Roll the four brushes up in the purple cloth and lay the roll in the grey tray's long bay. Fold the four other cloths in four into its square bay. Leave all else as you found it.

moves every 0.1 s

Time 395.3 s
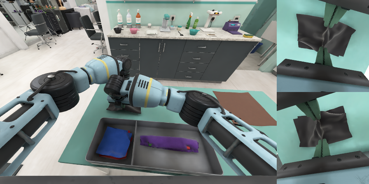C546 R478621336502597523600500491002e550570298 L477622356499598482400500509002e439554301 E500546

R504472496500486500500 L494472495499486500500
R505475496500484500500 L494474495500484500500
R505480496500483500500 L494480494500484500500
R505483496500483500500 L494483495499484500500
R505486497500484499500 L494486494499483500500
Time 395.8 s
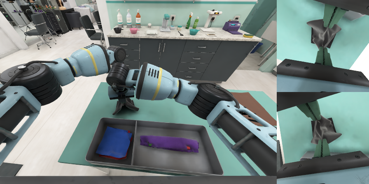C546 R481608333495597523598500519002e557564301 L474609353504598482402500481002e428548301 E500546

R505488497500484499500 L494488494500483500500
R504490497500483500500 L494490493500483500500e481491497
R504491497500483500500 L494492492499483500500
R505492498500484500500 L494492491499484500500
R504493498500484500500 L494493491499484500500
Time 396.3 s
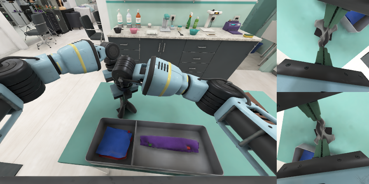C546 R483602332489597520588500548002e563560301 L471603349509598484413500451002e417544298 E500546

R504494498500483500500 L495494491500483500500
R504495497500483500500 L495495491500483500500
R504497497500484500500 L495496490500484500500
R503498497500484500500 L496498490499484499500
R502499498500483500500 L497499490500484499500e485495494
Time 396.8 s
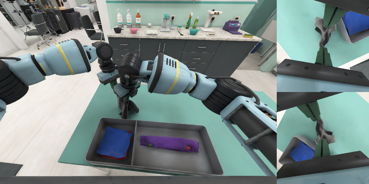C546 R485600330483597516569500573002e567559301 L469601344514598488432501427002e407543295 E500546

R502500498500483500500 L497500489500483500500
R502501497500484500500 L497500489500483500500
R502501496500484499500 L497502488500484500500
R502500496501483499500 L497501487500484500500
R502501497501483500500 L497501487500483499500
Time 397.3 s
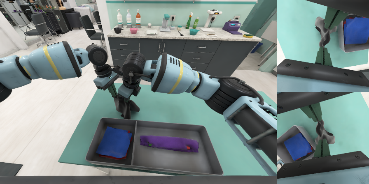C546 R486600329479597511543499590002e570559301 L467601338517598493457501410002e399541291 E500546

R502502497501484500500 L497502486501483499500
R501502497501484500500 L498502486501484500500
R501503496501485499500 L498502487501485500500e489495493
R501503497501487499500 L499503489501487500500
R500503498501490500500 L499503492500491500500
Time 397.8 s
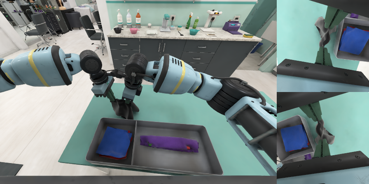C546 R487602327478597506515497599002e572560301 L466602331519598501485504401002e392540287 E500546

R500502499501494500500 L499502494500494500500
R500501499500497500500 L500501497500496499500
R500500500
hold
hold
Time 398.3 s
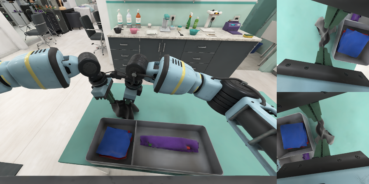C546 R487602327477597505510497599002e572560301 L466603329520598502491504400002e391540286 E500546

hold
hold
R498500496 L498501496500501501500
R496501491 L496501491
R495502486 L495502487
R494503483 L494503484499500500500
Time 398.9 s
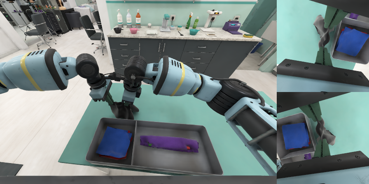C546 R486603323477597505510497599002e571561301 L465603326519598502490504401002e389540285 E500546

R495504482 L494504482
R496505482 L495505481
R497505481 L497506481
R497505481 L497506482e492500494
R498506482 L497505482e493498494
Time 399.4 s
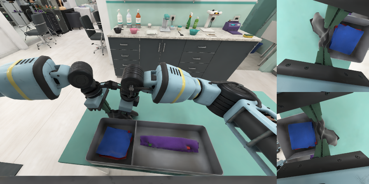C546 R484605313477597506510497599002e571563301 L463606316519598501490503401002e384541281 E500546

R498506482 L497505482
R497505481 L498505481
R497506480500499500500 L498506480
R498505481 L498505481
R499505482 L498505482
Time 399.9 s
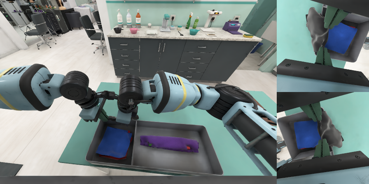C546 R483608303477597506509496600002e571565300 L462608306519598501490503401002e380542278 E500546

R498506481 L498506482
R498506481 L498506481
R498505482 L498506481
R499505482 L498506481
R499506481 L498506482e497500496
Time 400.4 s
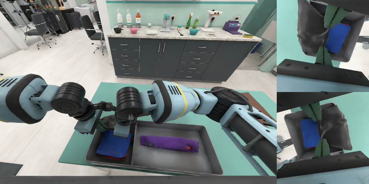C546 R482611293477597506509496600002e570568300 L461611296519598501490503401002e377544275 E500546

R498507481 L498506482
R498508482 L499507482
R499508482 L499509482
R499510483 L499510483
R499511484 L499511484
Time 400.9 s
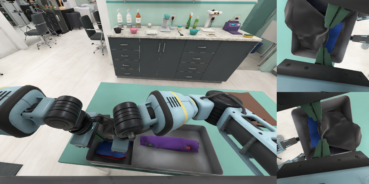C546 R481615284477597506509496600002e567572299 L460616286519598501490503401002e375546273 E500546

R500513486 L499512485
R500514487 L500513487
R500513489 L500514489
R500512492 L500513492
R500510494 L500510495
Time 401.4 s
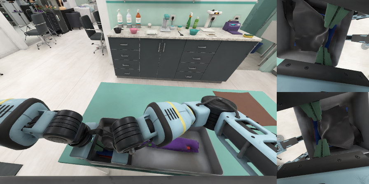C546 R481622277477597506509496600002e566576297 L460623280519598501490503401002e375551272 E500546

R500507496 L500507497
R500504498
hold
hold
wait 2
R499500498498500500500 L499500498499500500500
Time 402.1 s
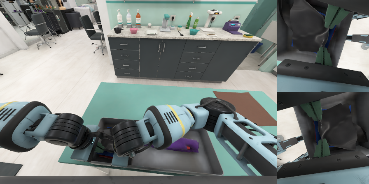C546 R481624276477597506509496600002e566578296 L460624279519598501490503401002e375552272 E500546

R499500496497500500500 L499500496497500500500
R499500494495500500500 L499501493495499501500
R498500493494500501500 L499501493494499501500
R498501493493500501500 L498501493494500501500
R499501494494500501500 L498500494494500500500
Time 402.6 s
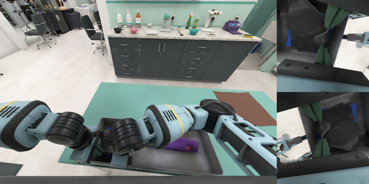C546 R480624273476597497509506599002e566580296 L459625276518598493490495401002e375552272 E500546

R499500495496500500500 L499500495495500500500e500497501
R499500497497500500500 L499500497
R500500498 L500500498499500500500
hold
hold
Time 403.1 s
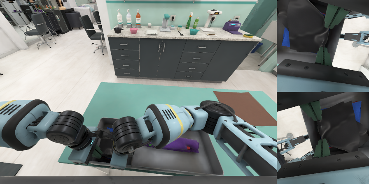C546 R480624271476597492509510599002e567580295 L459624274518598488490490401002e375551272 E500546

hold
R500492503501500500500 L500492503501500500500
R501482506502501500500 L500482506502500500500
R502472510504501500500 L501472511503500500500
R502466513504500499500 L503466514504500500500
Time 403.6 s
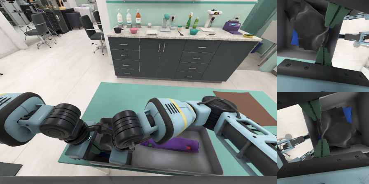C546 R481615275476597496510506599002e566576297 L460615278518598492491493401002e374548272 E500546

R503463516504499499500 L503464516504500500500
R503464518504500499500 L503464517504500500500e502478501
R504465519504500500500 L504465519504500500500e504478502
R504465520504500500500 L505466520504500499500e504479501
R506467523504500499500 L505467522504500499500e505484502
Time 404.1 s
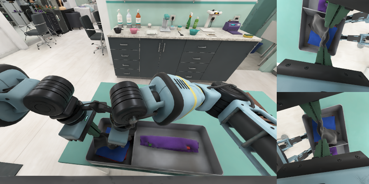C546 R482596285477597504510499599002e567563301 L461597288519598499491501400002e375537272 E500546

R506469525503500499500 L506469525503500500500e506486505
R508471527503500500500 L508471527503500500500e511485508
R510472529503500500500 L511473529503500500500
R512476530503500500500 L513476529503500500500
R513478531503500500500 L514478531
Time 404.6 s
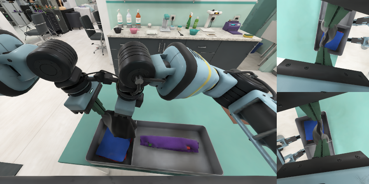C546 R488581300477597509510493599002e571553302 L467582303519598504490506401002e381529277 E500546

R516482532503500500500 L516481532502499499500
R518485533 L518485533503500499500
R521489533502500499500 L522489532e525491517
R524491532502500499500 L524492531502500500500
R527493530502500500500 L527493530
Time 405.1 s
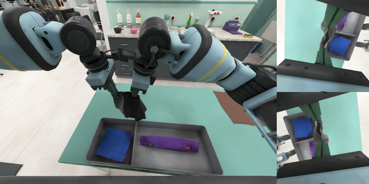C546 R499574318478597512510490599002e580549301 L478575320520598507491509401002e394525286 E500546

R528494529502500500500 L528494529502499500500
R528496529502500500500 L528496529502500500500
R528498529502501500500 L528498529502500499500
R528499530 L528499529502500499500
R527500530502500499500 L527500529e534499511
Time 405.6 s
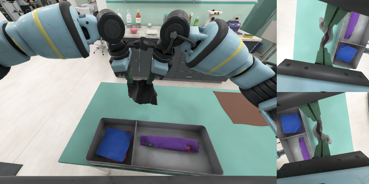C546 R514573334478596514510488599002e590548298 L493573336520598510491512401002e412525294 E500546

R524500527 L525500527502500500500
R521500522 L522500523
R516499517 L516498517
R511500512501500500500 L511500512
R505500506 L506500506
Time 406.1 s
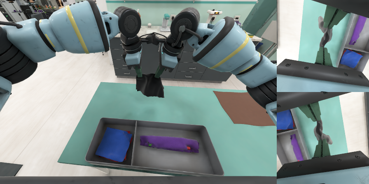C546 R523573343478596516510486599002e594548297 L502573346520597511491513401002e426526297 E500546

hold
R500500500
L499500500
hold
hold
